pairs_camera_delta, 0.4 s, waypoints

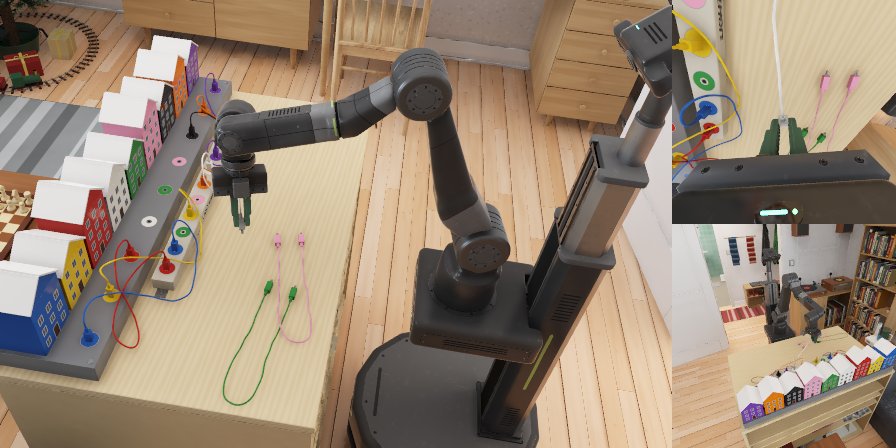R -203 -9 1407, -3 86 52, 98 -8 20, 12. Base. Camera 1962, 7 -71 -70

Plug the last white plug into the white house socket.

position x=-58 y=-31 z=-17 rotation rx=+30.5 ry=-27.4 rz=-7.5 grip=-12 | base forward=+0 left=+0 turn_left=+0.0
